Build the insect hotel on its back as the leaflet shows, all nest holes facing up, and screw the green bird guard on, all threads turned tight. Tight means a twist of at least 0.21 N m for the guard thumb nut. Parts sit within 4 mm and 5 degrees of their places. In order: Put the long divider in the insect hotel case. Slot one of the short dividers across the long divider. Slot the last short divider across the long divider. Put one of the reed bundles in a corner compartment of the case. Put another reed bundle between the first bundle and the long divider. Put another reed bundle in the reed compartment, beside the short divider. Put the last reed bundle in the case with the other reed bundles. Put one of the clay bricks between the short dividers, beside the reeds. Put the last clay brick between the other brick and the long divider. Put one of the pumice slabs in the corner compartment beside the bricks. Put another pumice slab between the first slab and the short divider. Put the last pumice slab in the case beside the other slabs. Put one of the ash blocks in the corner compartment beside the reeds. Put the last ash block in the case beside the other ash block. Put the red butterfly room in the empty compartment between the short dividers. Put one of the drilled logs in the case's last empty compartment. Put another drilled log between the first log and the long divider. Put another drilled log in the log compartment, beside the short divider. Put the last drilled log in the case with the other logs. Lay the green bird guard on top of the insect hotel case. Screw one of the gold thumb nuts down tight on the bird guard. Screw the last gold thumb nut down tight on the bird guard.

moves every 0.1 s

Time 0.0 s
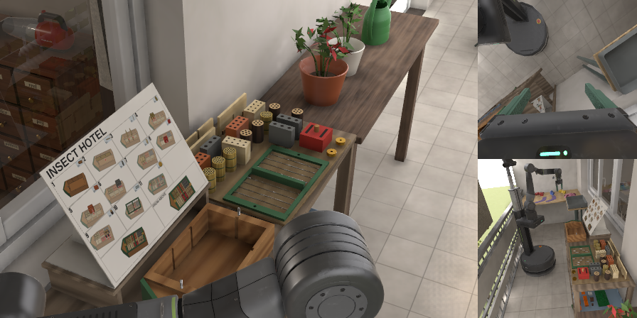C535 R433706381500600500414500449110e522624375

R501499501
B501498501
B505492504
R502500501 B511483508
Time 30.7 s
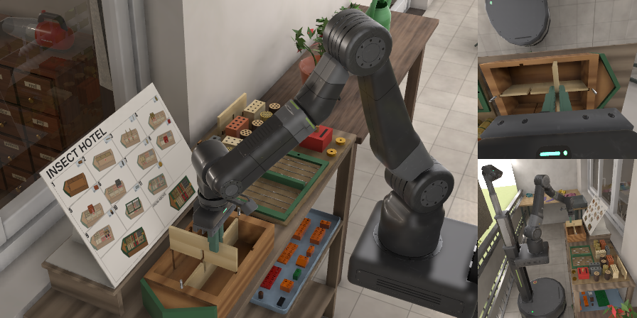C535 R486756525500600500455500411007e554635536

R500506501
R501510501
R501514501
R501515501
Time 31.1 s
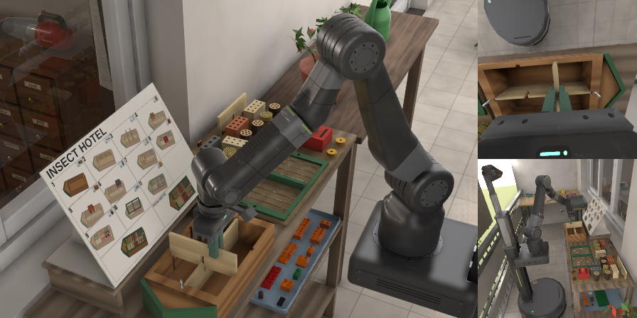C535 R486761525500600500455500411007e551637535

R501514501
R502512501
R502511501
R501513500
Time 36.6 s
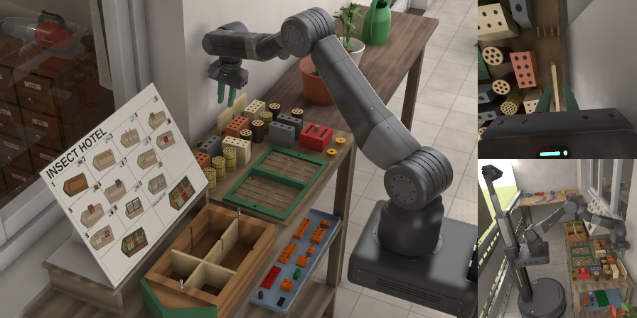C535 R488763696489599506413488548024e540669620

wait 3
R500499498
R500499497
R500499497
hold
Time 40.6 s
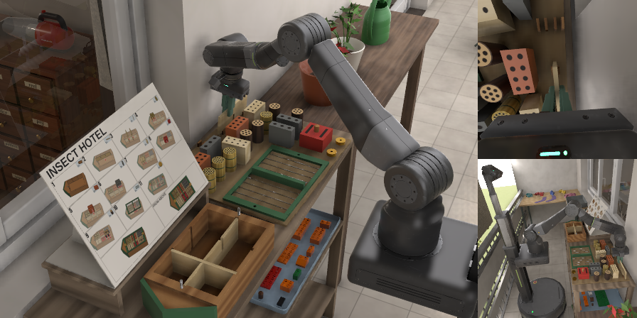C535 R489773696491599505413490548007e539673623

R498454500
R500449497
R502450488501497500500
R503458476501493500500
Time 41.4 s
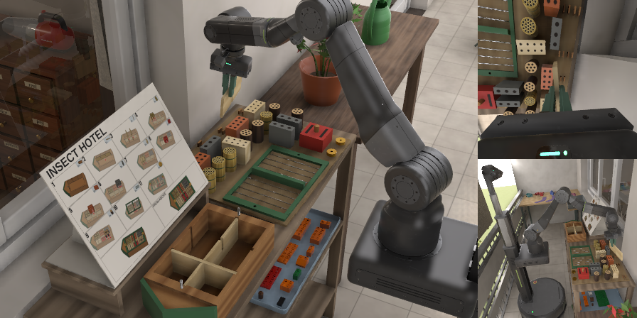C535 R490745675491599505404489528007e548650604

R507499445500484498500
R507499445500484498500
R506499446501484498500
R506499446501484498500
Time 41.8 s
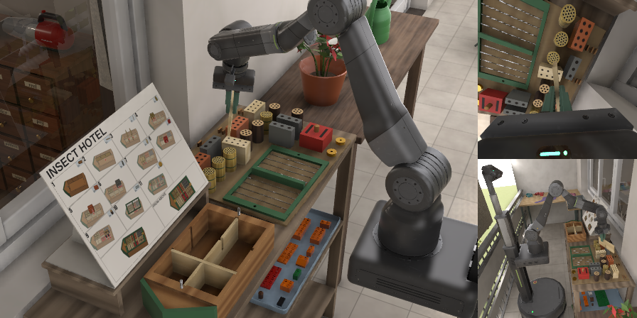C535 R493745651492600505400492503007e553640590

R507499445500484498500
R507499445500484498500
R507499446500484498500
R507499446500484498500
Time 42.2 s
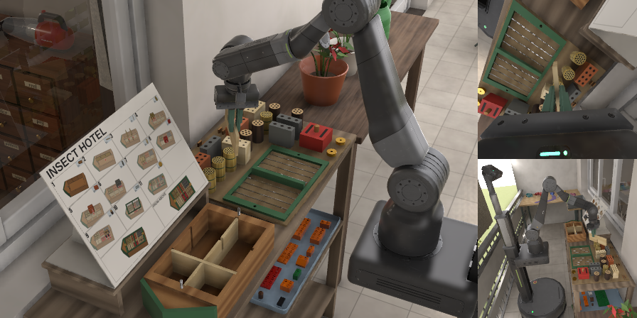C535 R495745627494600504402495478007e558633577

R507499446500484499500
R507499446499483499500
R507499446499484498500
R506499446500484498500
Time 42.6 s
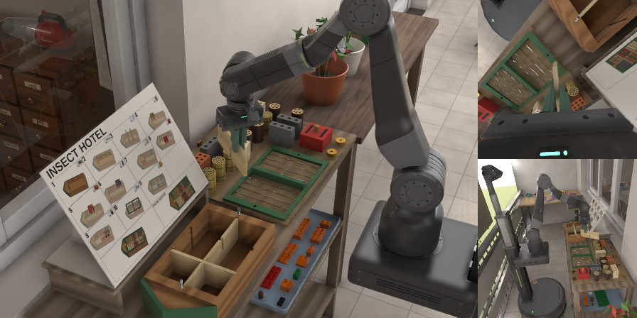C535 R498745606495600502410497457007e564629567

R506499446500484499500
R507499446499484499500
R507500446499484498500
R505499446499484498500
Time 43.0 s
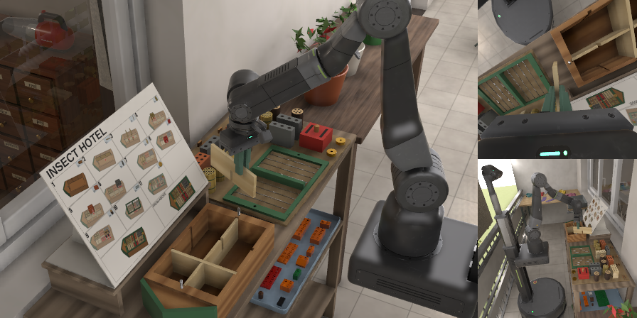C535 R501745579498600502425499434007e570627558

R500499446499484499500
R496499446499483499500
R491500447499483499500
R488501450499485499500
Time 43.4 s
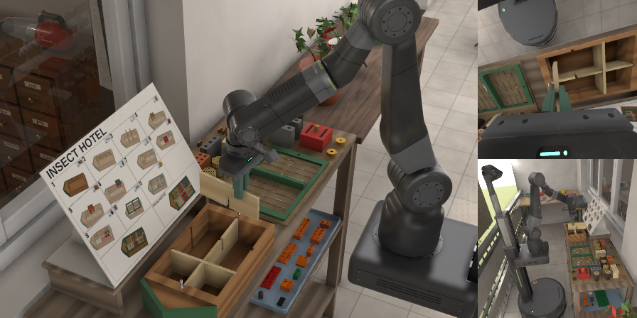C535 R499745556499600501444500417007e570627551

R490507462499489499500
R493515476499492499500
R497520489
R499519497
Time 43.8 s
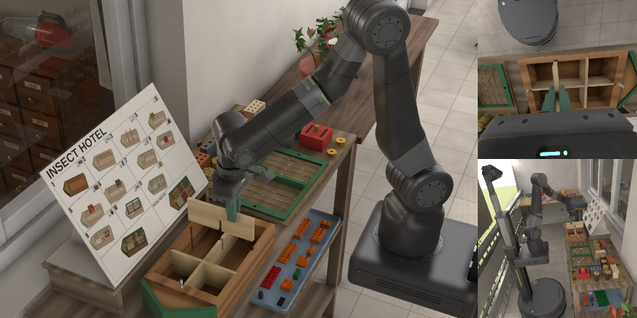C535 R496751544501600501455501411007e563630545

R501511500
R501503501
hold
hold
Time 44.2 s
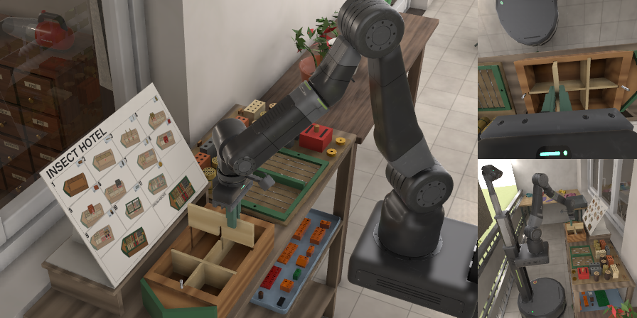C535 R495754544501600500455500411007e561630545

hold
hold
R501499501
R501499502
R501500502
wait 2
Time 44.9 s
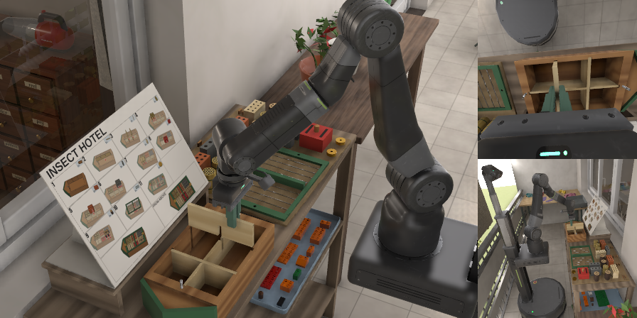C535 R495754544501600500455500411007e561630545

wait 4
R501502501
R501504501
R501505500
R501506500
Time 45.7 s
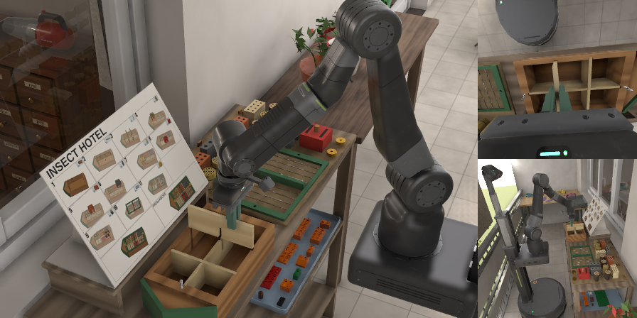C535 R495756544501600500455500411007e560631545

R501510500
R501514501
R501516501
R501515501
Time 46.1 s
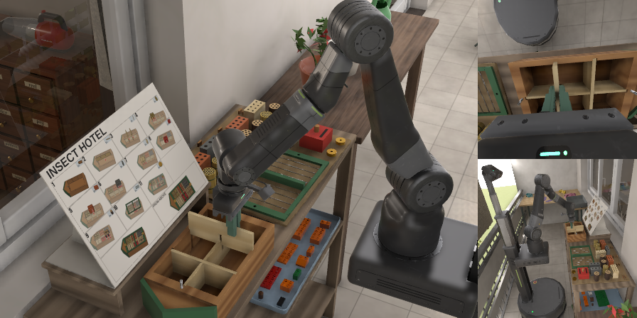C535 R496761544501600500455500411007e556633543

R501512500
R501511500
R501513500
R501515501
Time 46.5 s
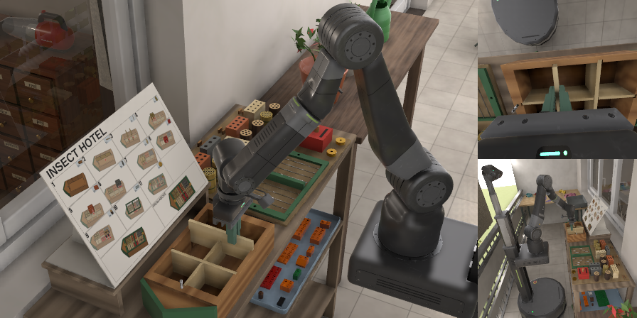C535 R496768544501600500455500411007e551635542

R501514501
R501511501
R501507500
R501503500
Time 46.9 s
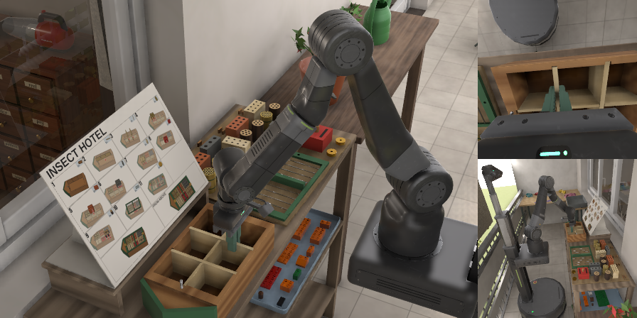C535 R495773544501600500455500411007e547638541

hold
R501500501
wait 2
R501499500500500500510
hold
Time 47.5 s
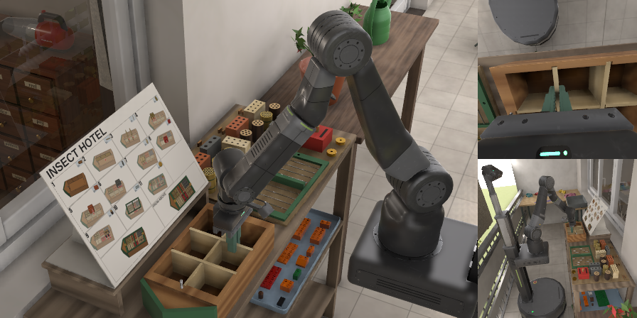C535 R495774544501600500455500411007e547638541

hold
hold
hold
hold
R501487501
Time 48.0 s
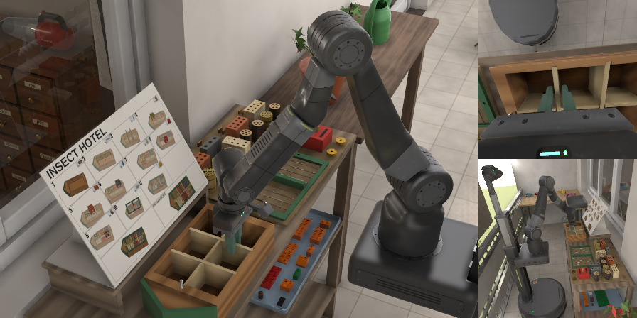C535 R495774544501600500455501411017e547638541

R501474502
R500465510500498501500
R498465520500495500537
R496478534500492500500
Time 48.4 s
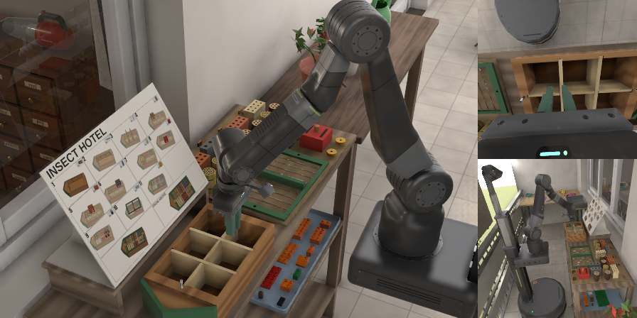C535 R495760548500600500458500409017e556632546

R494493546500490500500
R493500551500489500500
R494500551500489500500
R494499551500489500500
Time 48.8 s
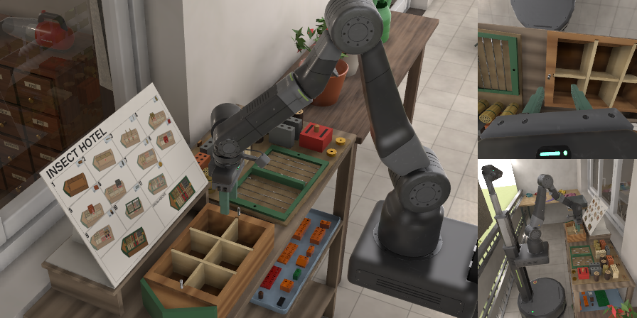C535 R492759569500600499473500404054e554633555

R493499551501489500500
R494500551501488500500
R494500551501488500500
R494500551501489501500
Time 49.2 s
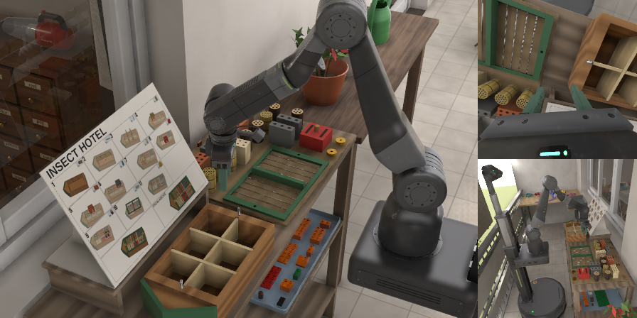C535 R489758592500600500491500400054e550636565

R494500551501489500500
R494499551500489500500
R493499550500489500500
R494500550501489500500
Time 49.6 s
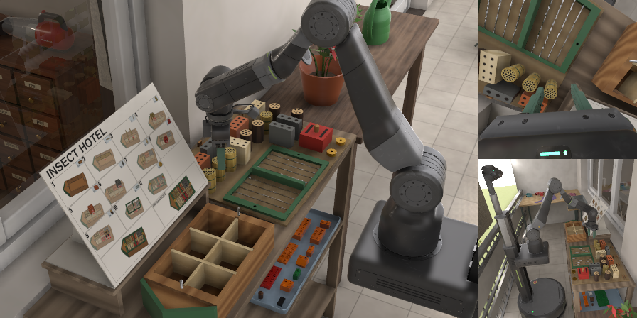C535 R486759612500600499506499400054e545640576

R495503547501489501500
R496511534501492501500
R498517518501496500500
R499512507
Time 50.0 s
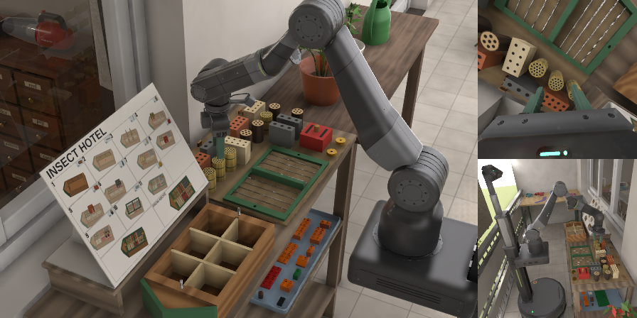C535 R484763630500600500520500402054e540646585

hold
hold
hold
R501500499
hold
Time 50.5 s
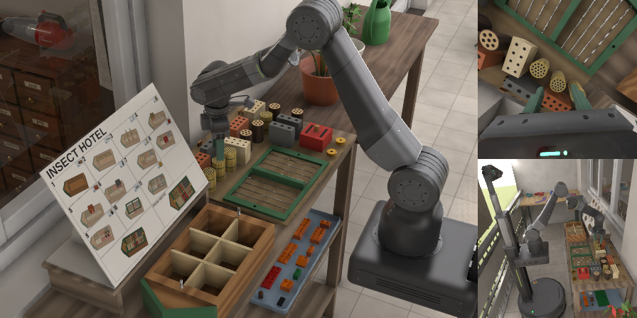C535 R484764631500600500520500402054e540647586

R501500498
hold
hold
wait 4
R501508499
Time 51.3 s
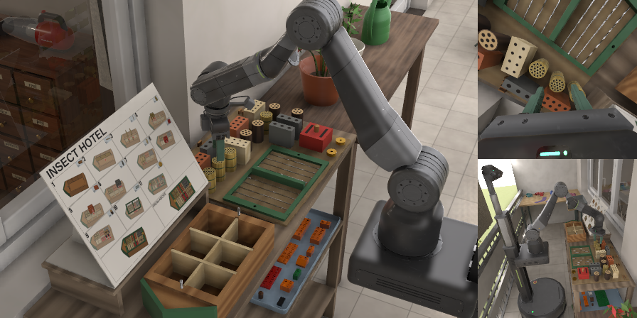C535 R484764630500600500520500402054e540646585

R501517499
R500519500
R500514500
R501508500
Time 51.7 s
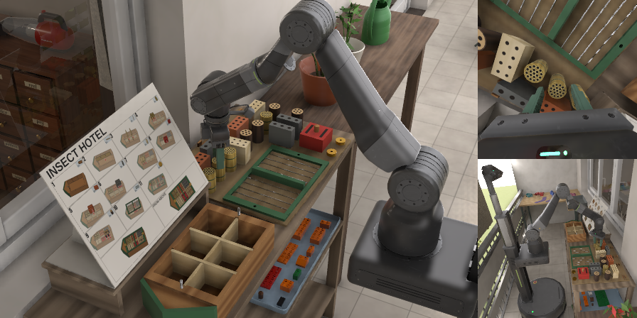C535 R484772630500600500520500402054e536650587

hold
hold
R501499499500500500460
R501499499500500500460
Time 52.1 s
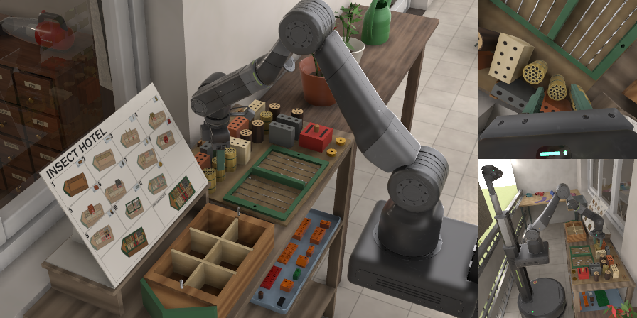C535 R484773630500600500520500402054e536650587

R501499499500500500460
R501499500500500500460
R501499500500500500490
R501499499500500500490
R501499499500500500490
hold
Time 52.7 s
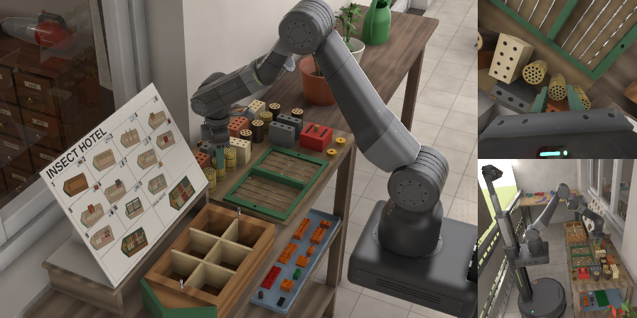C535 R484772630500600500520500402036e536650587

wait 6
R500499500
hold
hold
hold
R501486499
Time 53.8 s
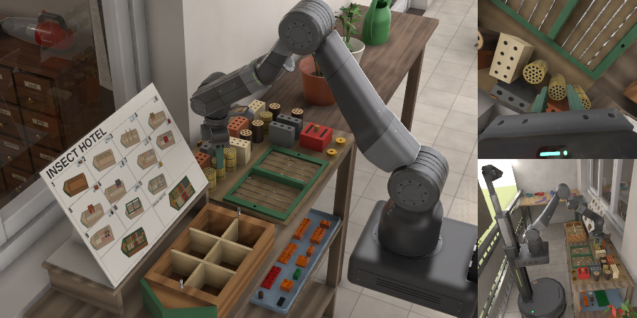C535 R484772630500600500520500402036e536650587

R501472499
R501460500
R501454499
R503452493500498501500
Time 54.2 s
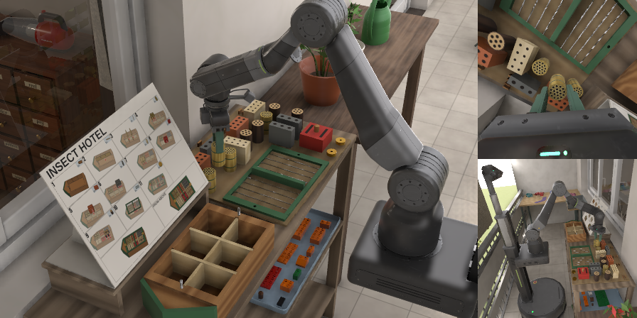C535 R484759630500600500520500402036e543643584

R507457485500496501500
R513472471501493501500
R517489459501491502500
R518497453501490502500
